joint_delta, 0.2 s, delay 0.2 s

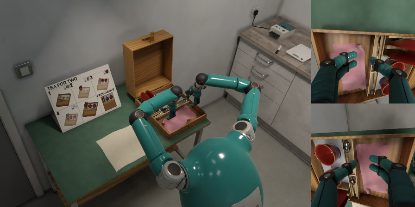R joints 95 83 -58 110 86 -84 -131, 538 -283 111, 24 1 -97, -97 -4 -24, 26, tips 0 -22 145, 12 21 146, -12 21 147. L joints 125 27 -80 82 -94 86 85, 529 -87 110, 25 1 -97, 97 3 25, 26, tips 0 22 145, 12 -21 146, -12 -21 147. Torso joints 386. Base. Camera -436 742 1446, 57 -43 -70, -57 -82 5

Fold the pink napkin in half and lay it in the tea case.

R513491501480527470489501t500500500i500501500m500500500 L507463510455527514490516t500505500i500496500m500495500 T493
